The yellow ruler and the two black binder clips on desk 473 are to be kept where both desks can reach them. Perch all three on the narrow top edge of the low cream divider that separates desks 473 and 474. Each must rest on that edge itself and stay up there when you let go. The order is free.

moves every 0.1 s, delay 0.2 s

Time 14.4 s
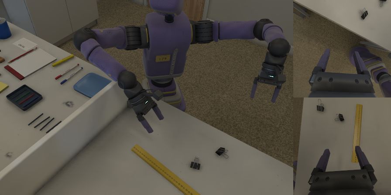C546 R509679387551574457448488416063e445627446 L605668408487591460405500530061e620639482

R492518480512508509497e524515477
R492518480512508509500e528515477
R492518480512508509497e532513480
R493521482511507508500
R494522485509506507500
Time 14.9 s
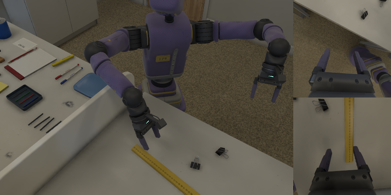C546 R505689375532590470438497422053e456634435 L605668408487591460405500530061e620639482

R496521491505504504500
R497517497501502502500
R498509501
hold
hold
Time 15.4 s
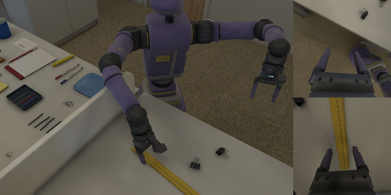C546 R503700369523595479432500427053e468642429 L605668408487591460405499530061e620639482

R499499502500500500500
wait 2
R499500502e508498498
Re510494498
Re512495498
Re512496498
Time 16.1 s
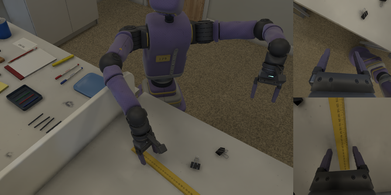C546 R503701369522595479432500427053e469641429 L605668408487591460405499530061e620639482

Re511496499 Le499500496
hold
hold
R499499502
hold
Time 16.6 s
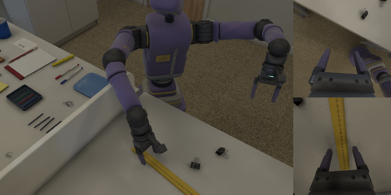C546 R503700369522595479432500427053e472637429 L605668408487591460405499530061e620639482

hold
R499501502
R499503502
R498505502
R498505503
R498505503e500510497
R499505502e500512498 Le499502495
